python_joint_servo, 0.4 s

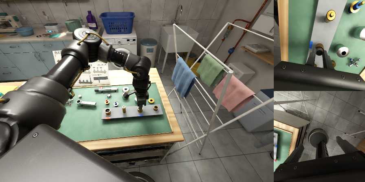R joints 159 37 -145 143 -49 28 -155, 340 -300 326, 0 0 -100, -42 -91 0, 110. L joints 97 24 -114 106 -68 1 112, 495 182 101, 0 0 -100, 85 52 0, 23. Torso joints 816. Base. Camera 123 33 653, 63 29 -72, 42 -91 0
right.servo_j([2.769, 0.652, -2.532, 2.498, -0.861, 0.487, -2.703])
right.gripper.move(0.110)
left.servo_j([1.694, 0.422, -1.985, 1.843, -1.190, 0.015, 1.949])
left.gripper.move(0.023)
torso.move(0.816)
base.move(0.000, 0.000, 0.000)

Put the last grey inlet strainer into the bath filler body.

left.servo_j([1.679, 0.419, -1.990, 1.833, -1.183, 0.002, 1.942])
left.gripper.move(0.000)
